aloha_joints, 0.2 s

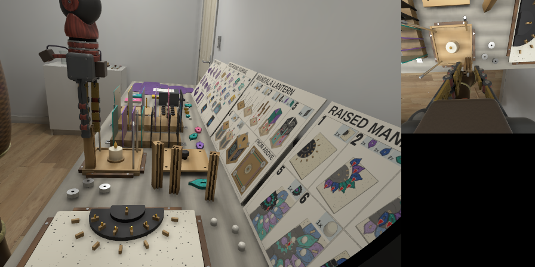R joints -6 18 41 104 1 17 -15, 475 51 130, 0 0 -100, 35 -94 0, 34. Torso joints 411. Base. Camera 868 -489 359, -18 92 -34, 97 22 9
[-0.111, 0.322, 0.712, 1.813, 0.014, 0.295, -0.258, 0.26, 0.411, 0.000, 0.000, 0.000]

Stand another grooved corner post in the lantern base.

[-0.110, 0.270, 0.689, 1.842, 0.012, 0.339, -0.257, 0.26, 0.411, 0.000, 0.000, 0.000]
